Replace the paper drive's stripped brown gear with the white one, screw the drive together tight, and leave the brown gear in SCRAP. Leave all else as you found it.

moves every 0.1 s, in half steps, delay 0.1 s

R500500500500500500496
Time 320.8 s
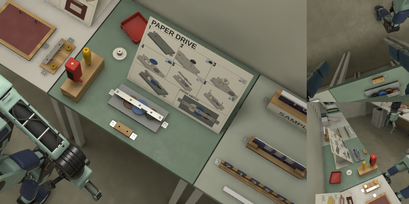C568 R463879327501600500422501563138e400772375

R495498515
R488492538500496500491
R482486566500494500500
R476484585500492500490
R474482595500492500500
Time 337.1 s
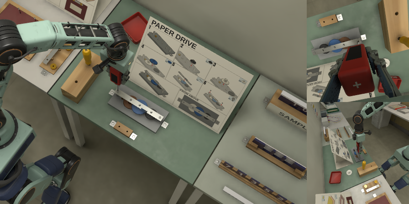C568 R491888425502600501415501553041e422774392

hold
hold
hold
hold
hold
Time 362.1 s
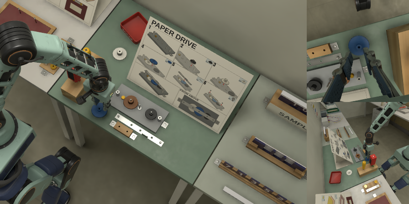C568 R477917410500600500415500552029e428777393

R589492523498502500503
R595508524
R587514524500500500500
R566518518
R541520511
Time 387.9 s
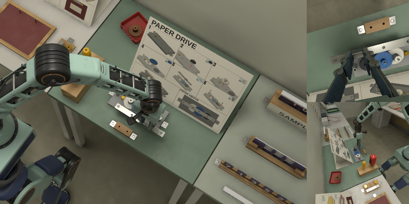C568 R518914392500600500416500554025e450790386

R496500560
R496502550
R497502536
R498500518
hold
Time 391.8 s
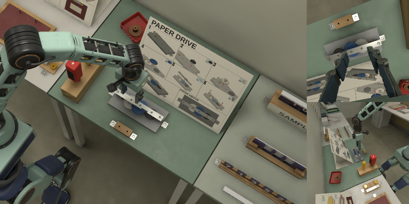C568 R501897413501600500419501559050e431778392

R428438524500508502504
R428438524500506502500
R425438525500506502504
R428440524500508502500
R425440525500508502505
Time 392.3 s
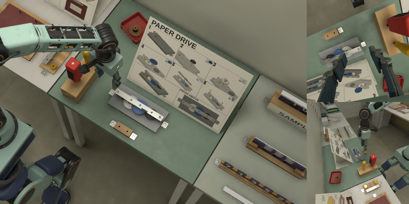C568 R480879419501600500423501564061e410769385

R419456526500508502500
R412476529500510502505
R417488528500510502500
R421492524502508502500
R441494518502506502500
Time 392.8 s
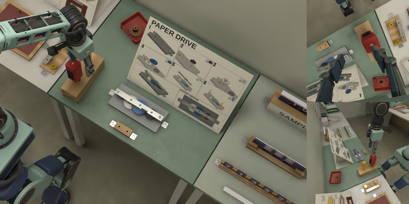C568 R458869426502600499429502571070e393766376

R463496513500504502500
R482500508
hold
R500500500
hold
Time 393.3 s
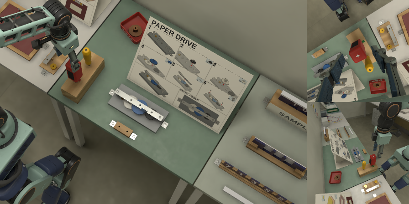C568 R448869429501600499431501573070e389766373

R500504500
R502524498502500502500
R506548499
R504574499
R500588500
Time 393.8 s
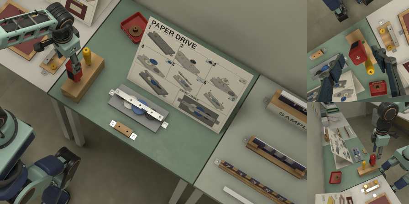C568 R449874429500600500431500573070e392766375

R498592500
R498594498
R498578500
R498556500
R500542500
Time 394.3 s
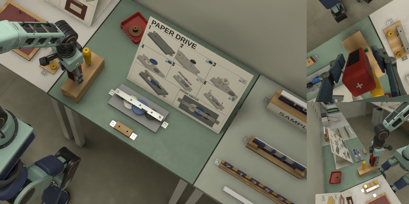C568 R449898429499600500431500573070e403768386

R500532500500500500495
R500518500
R500504502
hold
hold
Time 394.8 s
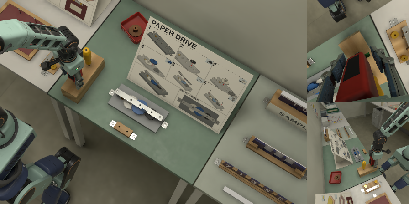C568 R449905429499600500431500573065e408769390

R500500500500500500494
hold
R498498500
hold
R500500500500500500496
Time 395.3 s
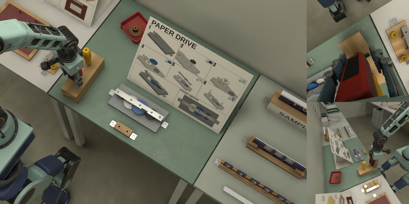C568 R449905430499600500431500573060e407769390

R502500498
R502500498500500500495
R503500496
R503500496500500500493
R503500496
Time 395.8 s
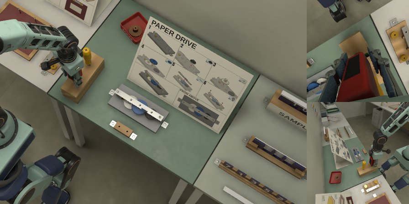C568 R449905429499600500431500573051e407769390

hold
hold
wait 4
R500500500500502498509
R500500502500502498517
R499500504
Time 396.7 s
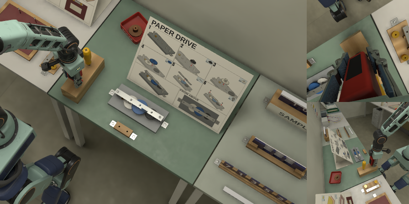C568 R449905429500600500432500573048e407769390

R497500504500500500511
R498502502
R500498500
R504484503500496500500
R505472503500490500493
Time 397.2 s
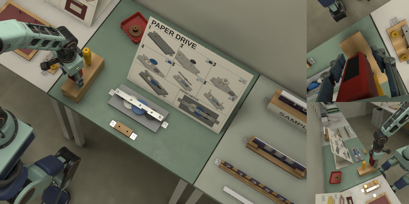C568 R449905429500600500432500573068e407769390

R509474506500478500500
R512484509500468500489
R512492509500468500500
R511494506500474500500
R507496504500486500500
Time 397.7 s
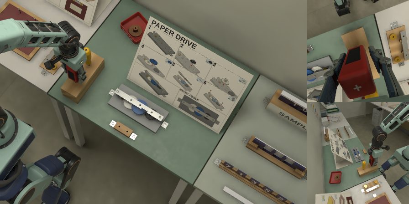C568 R451900431500600500418500557057e406769388

hold
hold
R500500500500500500460
R500500500500500500460
R500500500500500500460
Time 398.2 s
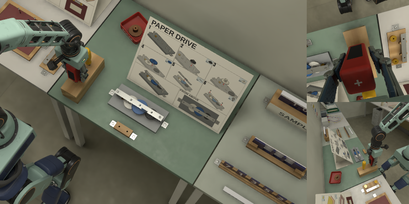C568 R452899432500600500414500552054e406769388

R500500500500500500460
R500500498500500500490
R500500498500500500490
R500500498500500500490
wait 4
R500482500
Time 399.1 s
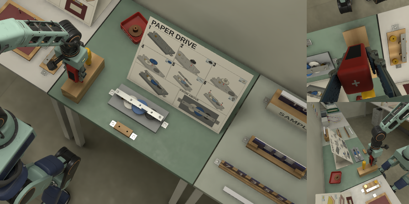C568 R452899432501600500414500552042e406769388

R500460500
R500440500
R502428500
R504424501
R510426500
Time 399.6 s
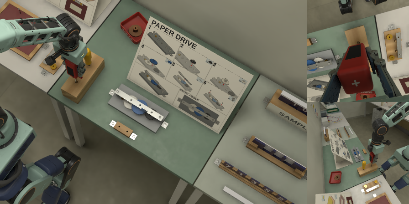C568 R452887431501600500414501552042e400767383

R529442496500502500500
R551464492
R572490488500500498500
R582514487
R587526485
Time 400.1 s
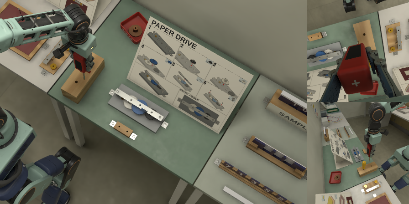C568 R463875430501600500415501552042e400767381

R587528483501502496500
R585526485
R574522487
R555516489
R536510493
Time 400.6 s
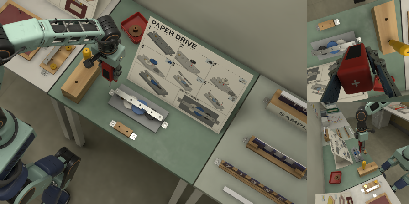C568 R486882426502600500415501553042e416772390

R517504497
hold
R500498500500502498500
hold
hold
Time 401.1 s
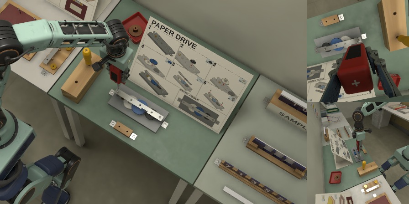C568 R491884425503600501415502553042e419773391

hold
R498504502
R498510502
R500512502
R500512500
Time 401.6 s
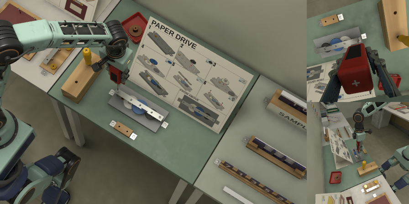C568 R491886425503600501416502554042e420773391

R500512500
R500510500498500500500
R500512500
R500514500
hold
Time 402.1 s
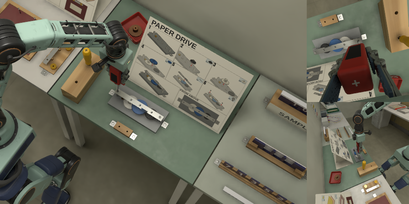C568 R491887425503600500415503553042e421774392

hold
hold
hold
hold
hold
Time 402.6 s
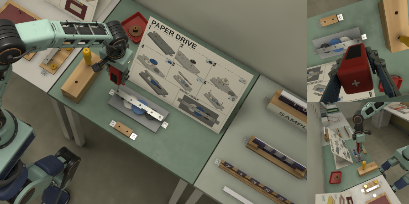C568 R491887425503600500415503553042e421774392

R500514498
hold
R500514498500500500500
hold
hold
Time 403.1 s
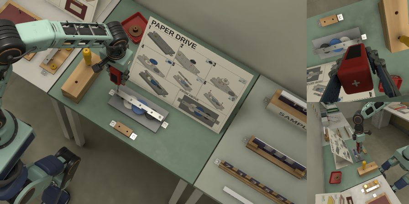C568 R491888425503600500415502553042e421774392

hold
hold
R500514500
hold
hold
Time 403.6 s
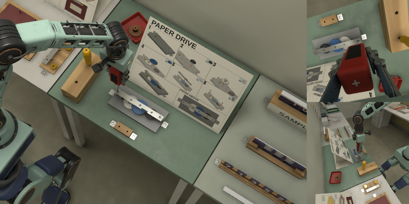C568 R491888425503600500415502553042e421774392

R500514498
hold
hold
R500514500
hold
